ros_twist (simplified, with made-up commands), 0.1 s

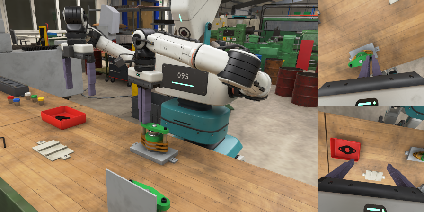R 401 -290 177, 0 0 -100, -1 100 0, 128. L 348 -16 113, -1 0 -100, -24 -97 0, 9. Base. Camera 934 496 418, -75 -58 -32, -62 79 2

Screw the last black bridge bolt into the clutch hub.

right_twist: {linear: {x: 0.000, y: 0.000, z: 0.000}, angular: {x: 0.00, y: 0.00, z: 0.00}}
right_gripper: {position: 0.128}
left_twist: {linear: {x: 0.000, y: 0.000, z: 0.000}, angular: {x: 0.01, y: 0.03, z: -2.00}}
left_gripper: {position: 0.000}
cmd_vel: {linear: {x: 0.000, y: 0.000}, angular: {z: 0.00}}
